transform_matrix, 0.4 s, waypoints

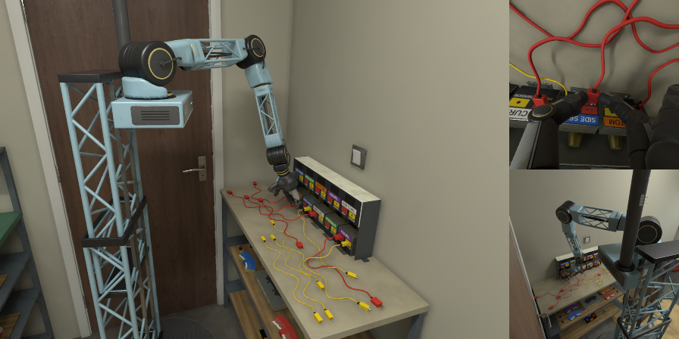R 635 285 67, 36 13 -93, -35 94 0, 15, tips 0 -23 175, 30 123 158, 0 16 177, -30 124 157. Base. Camera 285 -1076 737, 11 94 -34, 99 -11 2
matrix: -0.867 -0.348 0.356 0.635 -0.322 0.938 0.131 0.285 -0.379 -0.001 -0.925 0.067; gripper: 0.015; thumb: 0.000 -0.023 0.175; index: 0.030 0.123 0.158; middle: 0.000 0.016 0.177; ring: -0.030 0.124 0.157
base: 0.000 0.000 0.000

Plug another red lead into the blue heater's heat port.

matrix: -0.871 -0.340 0.356 0.659 -0.315 0.941 0.128 0.291 -0.378 -0.001 -0.926 0.066; gripper: 0.000; thumb: 0.000 0.002 0.164; index: 0.030 0.126 0.156; middle: 0.000 -0.019 0.158; ring: -0.030 0.128 0.154
